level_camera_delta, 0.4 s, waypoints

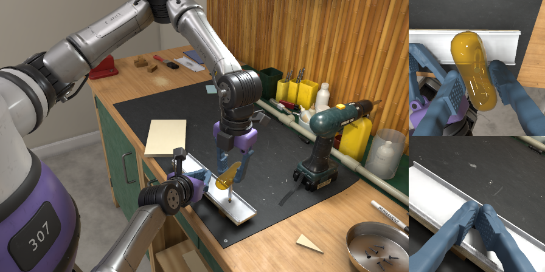R -1 608 729, 45 36 82, 88 -1 -47, 0. L 61 527 648, -4 100 0, 78 3 -63, 29. Camera 1513, 0 55 83, 100 0 0

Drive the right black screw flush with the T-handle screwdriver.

R501514499498501502500 L500507501500606501471
